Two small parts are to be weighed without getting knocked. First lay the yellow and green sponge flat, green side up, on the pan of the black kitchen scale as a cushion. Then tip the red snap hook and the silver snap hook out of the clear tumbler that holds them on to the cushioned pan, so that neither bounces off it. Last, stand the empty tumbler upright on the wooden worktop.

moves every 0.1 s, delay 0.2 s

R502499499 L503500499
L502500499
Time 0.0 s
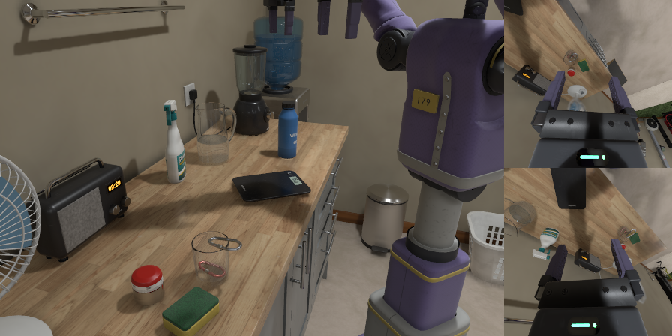C523 R523521504500600500542500409068e574486524 L541515422500600500543500409068e594481405

L498502499500497502500
L491506499500492504500e491507499
L484509498500487506500e487511496
L476512498501482509500e484515495
L470514498503477512500e483518494
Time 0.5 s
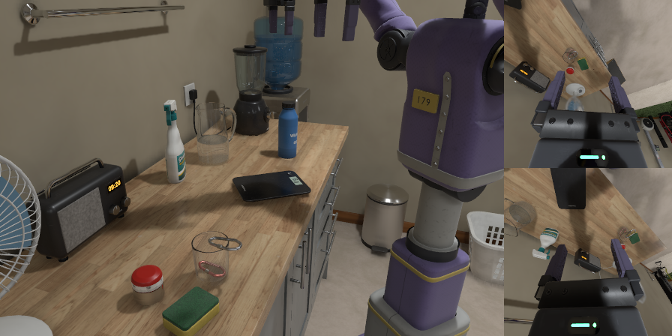C523 R523521504500600500542500409068e574486524 L538517422497600500550502413068e591483404

L464516498506472515500e482521492
L460517497510468517500e480524491
L456517497515464518500e480529491
L454517495519460518500e480533492
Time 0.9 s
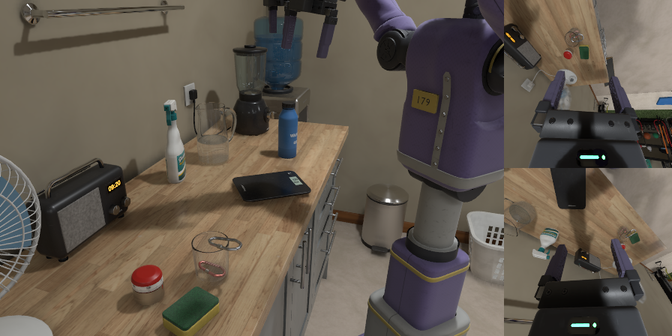C523 R523521504500600500542500409068e574486524 L525523422481598501573514433068e586489401

L453517491524458518500e482535491
L455518487528457518500e484536491
R503500500 L458519482531456518500e487538490
L462520477532456516500e489541494
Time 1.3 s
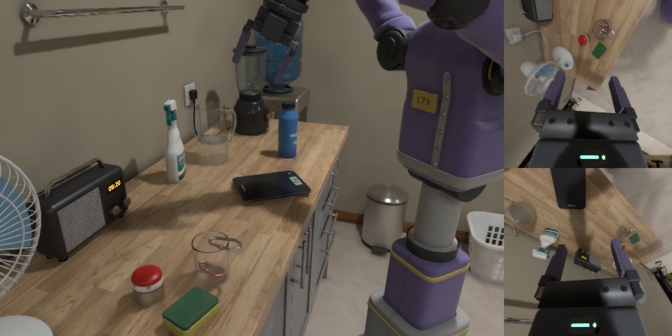C523 R523521504500600500542500409068e574486524 L501532419452587509588548501068e576505396

L468522473533458515500e491539495
L474525470533461513500e496536496
Re497500498 L481527468531465512500e497535498
L487528469528469510500e498533500
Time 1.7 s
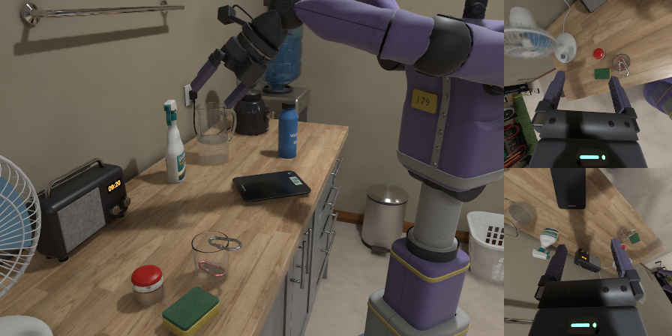C523 R523521504500600500542500409068e574486524 L486540410431572508558548566068e573518393

L493527471524473509500e499529500
L497524476520478507500e501523502
L500520481515483506500e500518503
L502515486510488504500
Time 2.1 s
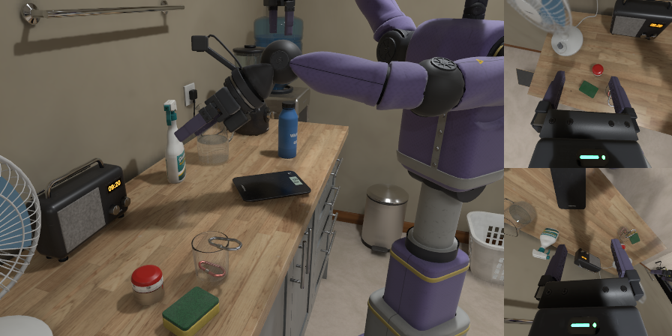C523 R523521504500600500542500409068e575486524 L478552397419559500513517598068e573532391

L504508492506494502500
L504502497502498501500
L504500499
hold
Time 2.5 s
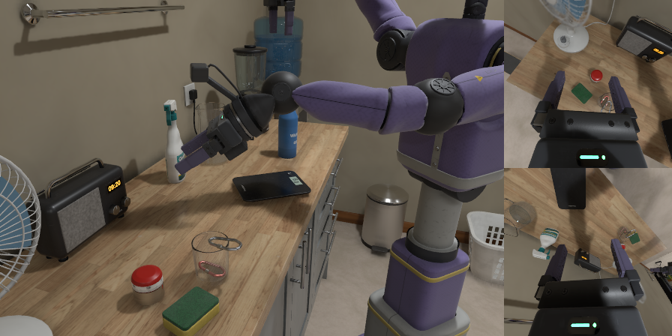C523 R523521504500600500542500409068e575486524 L477559391417555495494500600068e574538391

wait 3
R502502499 L504501500
R502506499e493511501 L504506500e498506503
R502511499e492519502 L504511500e498512502
R502515500e493522501 L504515500e498516501
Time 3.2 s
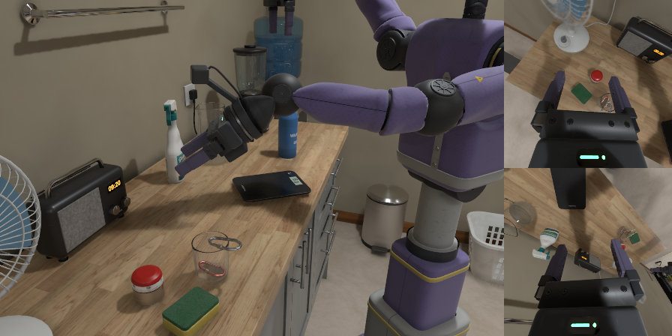C523 R523521504500600500542500409068e574486524 L477560391417555494493500600068e574538391

R502519500e494524501 L504519500e498519501
R503523499e494526502 L504523500e498522502
R503525499e494526502 L504524500e498523502
R503524499e494525501 L504523500e498522502
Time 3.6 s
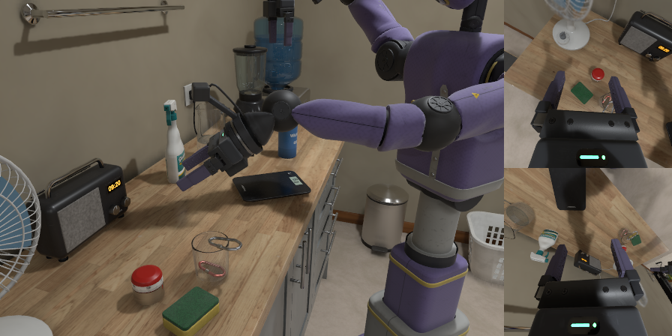C523 R523528504500600500542500409068e573496526 L477567391417555494493500600068e574545390

R502521499e495523500 L504521500e498520502
R502518500e495521499 L504518500e498518501
R502518500e495521498 L504518500e498519501
R503520499e495522498 L504520500e498521502
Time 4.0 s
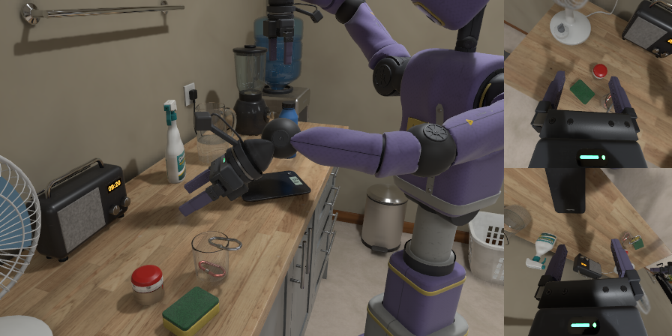C523 R523540504500600500542500409068e571510528 L477579391417555494493500600068e574557389

R503519499e495521498 L503519500e498520502
R502520500e495522499 L503519500e498520501
R502520500e495522498 L504519500e498520501
R502520499e495521498 L504520500e498521501
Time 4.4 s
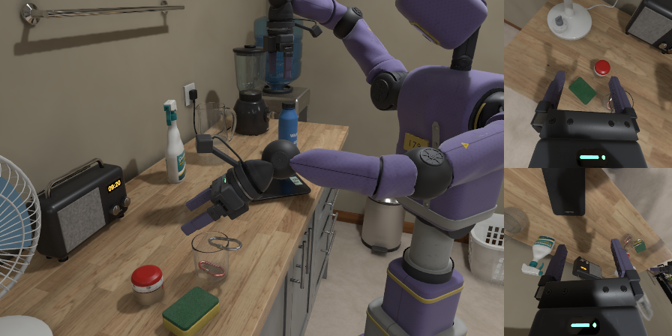C523 R523549504500600500542500409068e571520528 L477588391416555494494500600068e574566388

R502519499e496521498 L503519500e498520501
R502520500e496522498 L503520500e498521501
R503520500e495523499 L503520500e498522501
R503520499e495522499 L503520500e498522501
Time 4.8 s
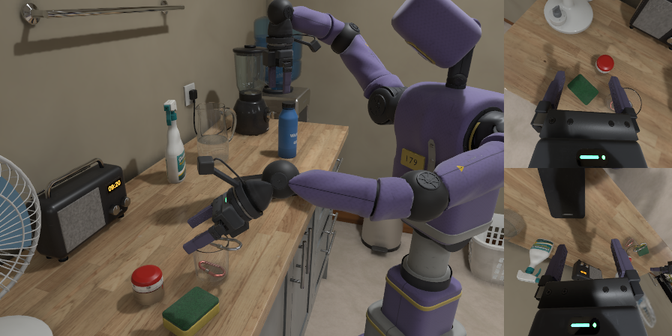C523 R523557503500600500542500409068e570527529 L477596391417555494493500600068e574574387

R502520499e495521498 L504520500e498521500
R502519500e496521498 L504519500e498521500
R502518500e496521498 L503518500e497520500
R502519499e495521498 L503518500e497520500
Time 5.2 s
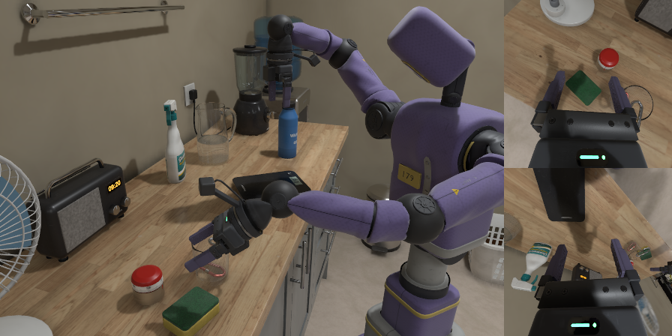C523 R523567504500600500542500409068e570540529 L478606391417555494493500600068e573586385

R502520499e495522499 L503519500e497521501
R503520500e496521499 L503519500e497521501
R503518500e496520498 L503518500e497520500
R502516500e496520497 L503516499e497520500
